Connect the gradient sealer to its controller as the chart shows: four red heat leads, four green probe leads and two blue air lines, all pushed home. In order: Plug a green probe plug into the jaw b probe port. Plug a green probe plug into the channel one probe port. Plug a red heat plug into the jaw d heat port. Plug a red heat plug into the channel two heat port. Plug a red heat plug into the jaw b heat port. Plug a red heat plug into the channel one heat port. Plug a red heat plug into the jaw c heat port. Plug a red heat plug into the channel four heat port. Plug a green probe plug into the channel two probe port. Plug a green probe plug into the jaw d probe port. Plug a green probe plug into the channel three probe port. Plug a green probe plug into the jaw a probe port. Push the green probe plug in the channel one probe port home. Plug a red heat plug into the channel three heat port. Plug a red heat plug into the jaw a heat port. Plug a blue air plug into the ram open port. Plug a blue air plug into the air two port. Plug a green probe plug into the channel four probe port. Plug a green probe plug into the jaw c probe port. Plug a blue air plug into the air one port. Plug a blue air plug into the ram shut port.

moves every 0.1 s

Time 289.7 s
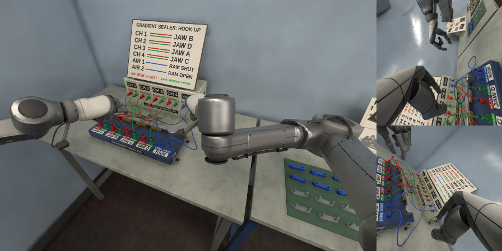C542 R510588355511591539464467587014t515529635i516572636m507547580r489543571e598574321 L439588363512571570409537479014t515471634i516427635m507454580r489457571e352545261 E500541

hold
hold
hold
hold
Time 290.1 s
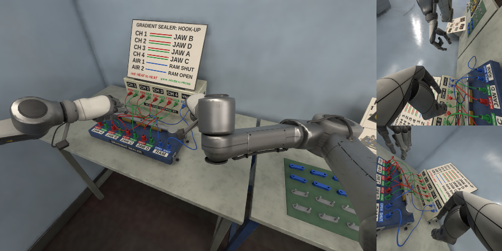C542 R510588355511591539464467587014t515529635i516572636m507547580r489543571e598574321 L439588363512571570409537479014t515471634i516427635m507454580r489457571e352545261 E500541

hold
hold
hold
hold
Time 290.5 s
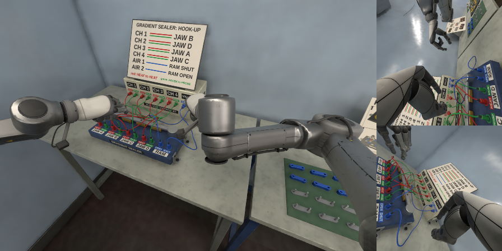C542 R510588355511591539464467587014t515529635i516572636m507547580r489543571e598574321 L439588363512571570409537479014t515471634i516427635m507454580r489457571e352545261 E500541

done
